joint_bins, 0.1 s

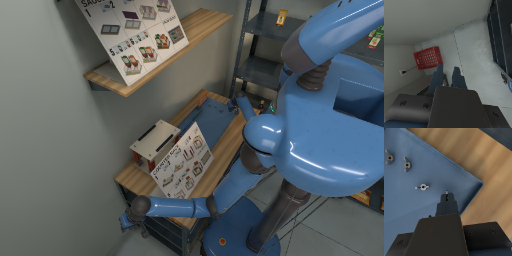R joints 42 6 94 -1 -76 3, 436 -546 872, 28 -29 -92, -71 -71 0, 3. L joints 40 11 103 0 -89 -69, 467 542 960, 33 27 -90, -41 -82 -40, 21. Torso joints 750. Base. Camera 53 691 1984, 35 -59 -73, -85 -53 2

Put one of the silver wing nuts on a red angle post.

124 127 139 128 118 128 1 128 128 128 128 128 128 58 128 128 128 128
